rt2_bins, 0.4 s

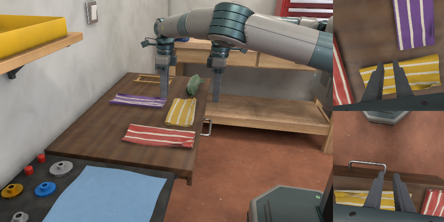R 507 57 902, 0 6 -100, 1 100 6, 20. L 715 58 903, 1 0 -100, -1 -100 0, 20. Base. Camera 493 1058 1333, 19 -88 -45, -98 -21 1

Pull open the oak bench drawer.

0 127 126 126 127 127 120 214 127 131 128 128 128 128 214 128 128 128
